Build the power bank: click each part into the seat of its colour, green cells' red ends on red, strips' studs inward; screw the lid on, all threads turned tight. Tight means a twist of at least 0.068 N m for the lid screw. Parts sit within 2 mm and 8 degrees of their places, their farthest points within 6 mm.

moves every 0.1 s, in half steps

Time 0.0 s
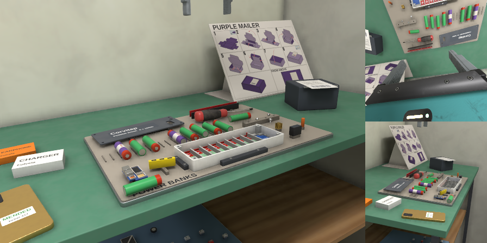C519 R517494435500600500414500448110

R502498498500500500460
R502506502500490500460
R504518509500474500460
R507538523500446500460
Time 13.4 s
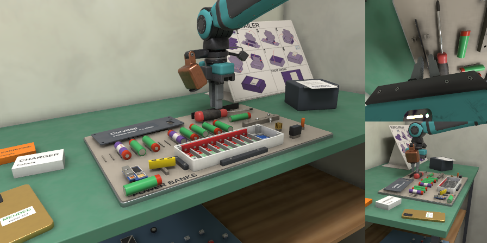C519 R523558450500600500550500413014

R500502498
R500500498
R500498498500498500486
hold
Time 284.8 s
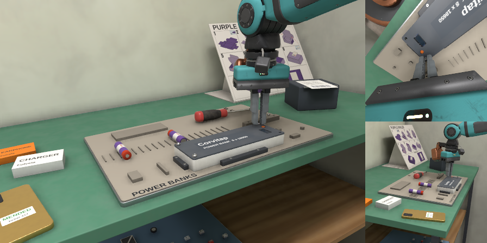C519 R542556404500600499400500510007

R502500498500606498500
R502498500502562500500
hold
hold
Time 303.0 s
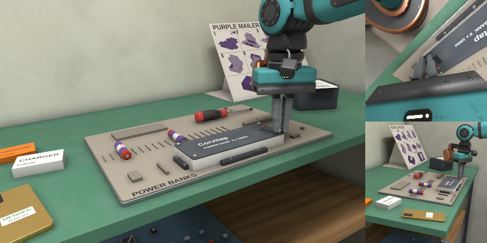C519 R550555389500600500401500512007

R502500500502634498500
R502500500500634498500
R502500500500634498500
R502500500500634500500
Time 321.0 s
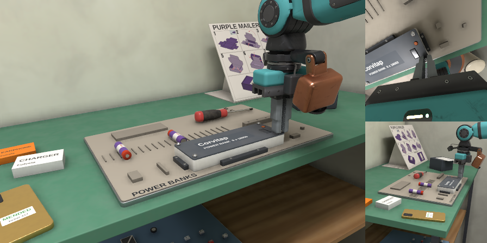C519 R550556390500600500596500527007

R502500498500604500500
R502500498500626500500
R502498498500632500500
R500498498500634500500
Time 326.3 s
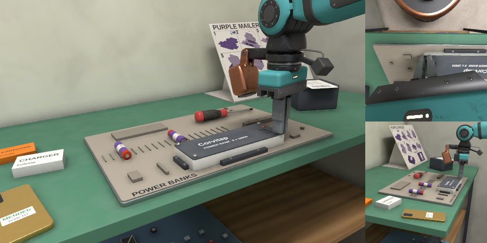C519 R550556390500600500426500433007

R500498500500520500500
R500498498500564500500
R500498498500604500500
R500498498500626500500
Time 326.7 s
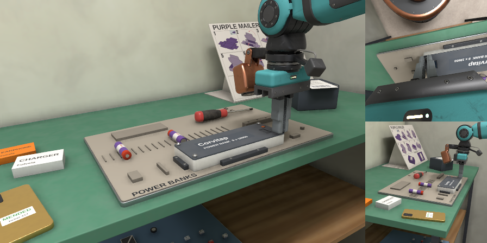C519 R550556390500600500410500457007

R500498498502634500500
R500498498502636500500
R500498498502636500500
R500498498500634500500
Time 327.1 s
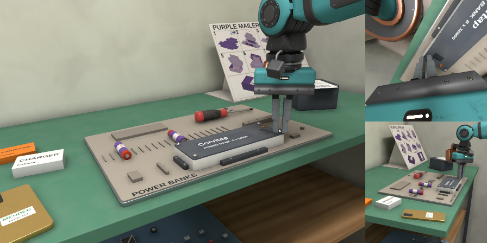C519 R550556390500600500407500536007

R502498500500634500500
R502498500500606500500
R502498500500562500500
R500498498500524500500
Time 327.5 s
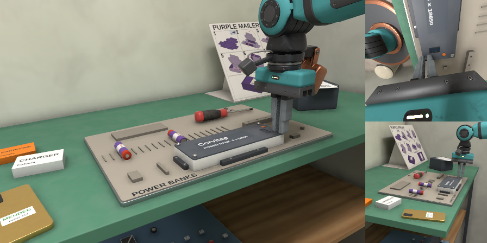C519 R550556390500600500448500585007

hold
hold
R500498498500508500500
R500498498500544500500
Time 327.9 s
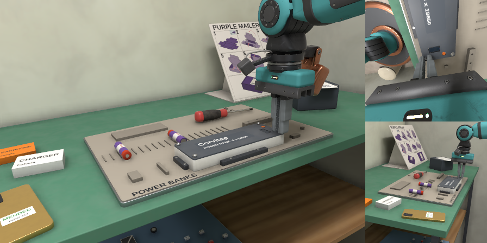C519 R550556390500600500451500587007

R500498498500584500500
R500498498500616500500
R502498500500618500500
R502498500500586500500
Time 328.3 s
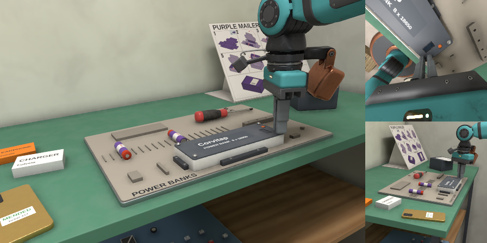C519 R550556390500600500507500600007

hold
hold
R500498500500502500500
hold
hold
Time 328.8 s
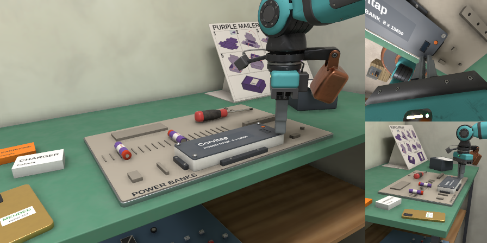C519 R550556390500600500526500597007

R500498500500500500511
hold
hold
R502498498
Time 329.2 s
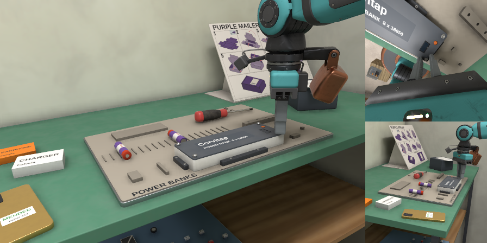C519 R550556390500600500526500597018

hold
hold
hold
R500488498
R500474498
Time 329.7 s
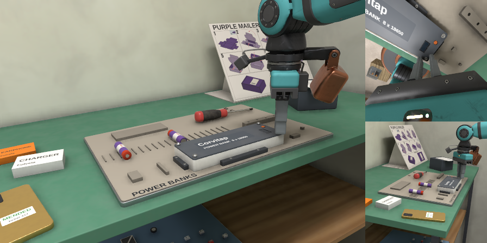C519 R550556390500600500526500597018

R502450498
R502434500
R502420500
R500416500
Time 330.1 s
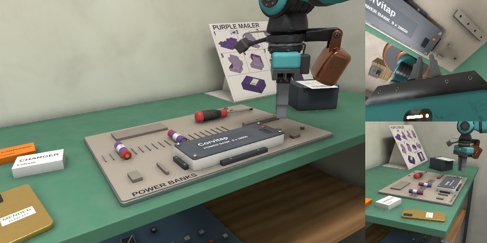C519 R550545390500600500526500597018

R500416498
R502420498
R502434498
R502452498
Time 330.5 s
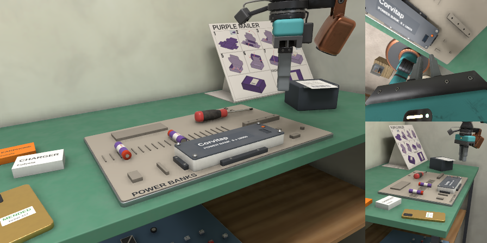C519 R550532390500600500526500597018

R500472498
hold
hold
hold
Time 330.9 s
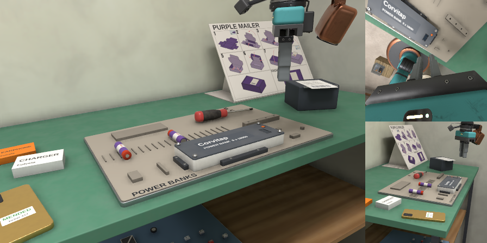C519 R550528390500600500526500597018

hold
hold
hold
hold
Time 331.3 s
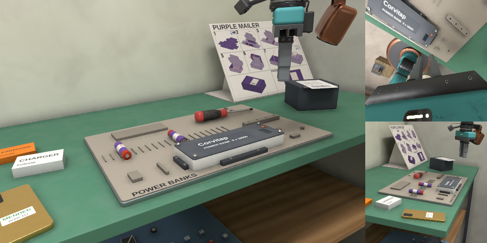C519 R550528390500600500526500597018

hold
hold
hold
hold
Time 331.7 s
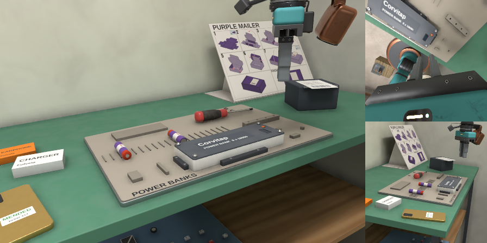C519 R550528390500600500526500597018

done
